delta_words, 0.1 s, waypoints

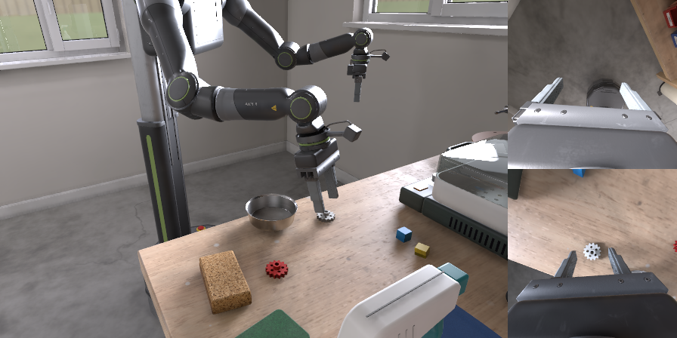R 142 385 653, 21 97 -15, -57 0 -82, 60. L 391 334 1358, 0 100 0, -29 0 -96, 110. Camera 431, -1 42 91, 100 3 0

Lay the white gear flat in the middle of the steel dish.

R right 1 down 29 tipaway 0 close 13 L right 0 tipaway 0
